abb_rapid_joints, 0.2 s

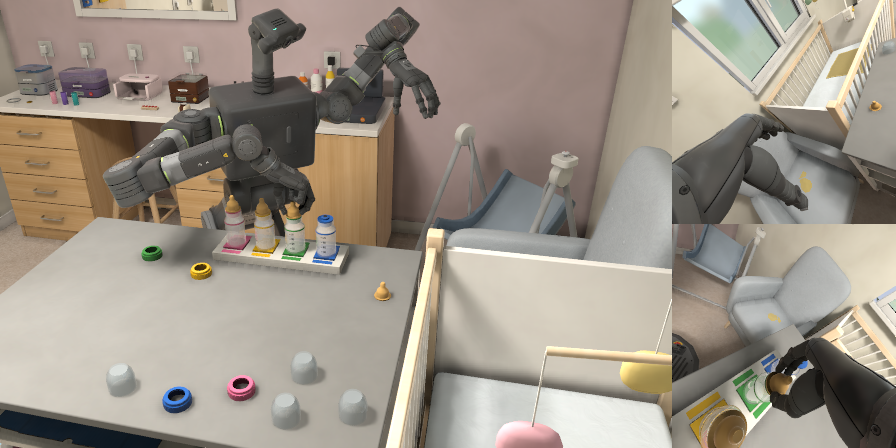R joints 93 45 -69 118 96 -70 -3, 419 -68 151, 0 -1 -100, 25 97 -1, 28, tips 15 23 124, 24 65 126, 6 67 125, -10 42 56, -22 42 51. L joints 19 129 27 126 102 -67 63, 401 288 346, 17 4 -98, -96 -20 -17, 96, tips 15 12 123, 21 -106 124, 4 -106 125, -13 -107 122, -28 -104 102. Torso joints 186. Base. Camera 1711 -570 848, -79 38 -47, 44 90 -2
T_ROB_R: MoveAbsJ [92.7,45.0,-68.7,117.7,95.5,-70.4,-2.9], vmax, fine, tool0;
T_ROB_R: g_MoveTo 28.3;
T_ROB_R: Set_thumb [15.1,22.7,124.4];
T_ROB_R: Set_index [24.4,65.4,125.7];
T_ROB_R: Set_middle [6.4,66.6,125.4];
T_ROB_R: Set_ring [-10.4,42.2,56.0];
T_ROB_R: Set_little [-22.0,42.0,51.2];
T_ROB_L: MoveAbsJ [19.3,129.1,26.7,125.7,102.3,-67.1,62.7], vmax, fine, tool0;
T_ROB_L: g_MoveTo 96.0;
T_ROB_L: Set_thumb [15.0,12.0,123.1];
T_ROB_L: Set_index [21.1,-105.6,124.2];
T_ROB_L: Set_middle [4.0,-106.2,125.3];
T_ROB_L: Set_ring [-12.6,-106.9,121.5];
T_ROB_L: Set_little [-28.2,-104.4,102.2];
Set_torso [186.0];
Set_base [0.0,0.0,0.0];

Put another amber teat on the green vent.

T_ROB_R: MoveAbsJ [93.2,44.9,-68.3,117.6,96.0,-70.8,-2.7], vmax, fine, tool0;
T_ROB_R: g_MoveTo 44.9;
T_ROB_R: Set_thumb [15.1,14.2,124.4];
T_ROB_R: Set_index [24.4,77.4,125.7];
T_ROB_R: Set_middle [6.3,77.6,125.4];
T_ROB_R: Set_ring [-10.4,40.2,60.0];
T_ROB_R: Set_little [-21.5,40.5,54.2];
Set_base [0.0,0.1,0.0];
